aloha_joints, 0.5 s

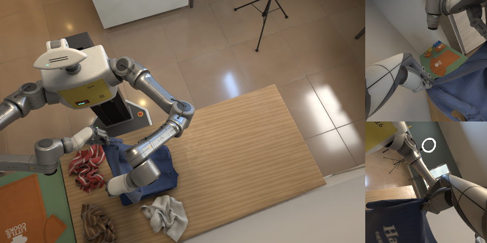R joints 112 66 -92 118 -12 30 88, 437 49 1346, 26 51 -82, -52 79 33, 0, tips 17 41 136, 24 55 136, 7 53 136, -11 51 132. L joints 89 48 -41 85 118 -81 -25, 644 51 1345, 0 -18 -98, 1 98 -18, 0, tips 17 -41 135, 26 -54 136, 7 -54 136, -11 -51 132. Torso joints 784. Base. Camera 832 261 2459, -31 11 -94, 33 94 0
[1.552, 0.829, -0.710, 1.492, 2.057, -1.422, -0.435, 0.00, 0.017, -0.041, 0.135, 0.026, -0.054, 0.136, 0.007, -0.054, 0.136, -0.011, -0.051, 0.132, 1.962, 1.156, -1.600, 2.067, -0.215, 0.532, 1.531, 0.00, 0.017, 0.041, 0.136, 0.024, 0.055, 0.136, 0.007, 0.053, 0.136, -0.011, 0.051, 0.132, 0.784, 0.000, 0.000, 0.000]

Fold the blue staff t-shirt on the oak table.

[1.614, 0.869, -0.716, 1.417, 2.100, -1.527, -0.467, 0.01, 0.020, -0.067, 0.125, 0.022, -0.041, 0.131, 0.006, -0.045, 0.132, -0.011, -0.052, 0.132, 2.038, 1.067, -1.597, 1.993, -0.188, 0.523, 1.587, 0.00, 0.020, 0.068, 0.125, 0.021, 0.039, 0.130, 0.006, 0.045, 0.132, -0.011, 0.051, 0.132, 0.785, 0.000, 0.000, 0.000]
